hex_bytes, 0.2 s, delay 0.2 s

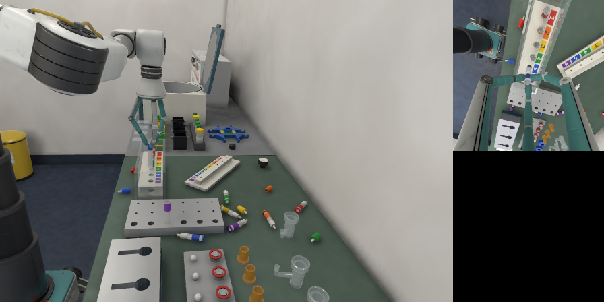R -210 367 853, -3 100 -3, 100 3 -7, 9, tips 0 -12 197, 8 5 197, -10 5 198. Base. Camera 541, 3 40 91, 100 -8 0

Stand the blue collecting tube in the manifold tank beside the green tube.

800800800800800800E84800800800800800800800800800800800800
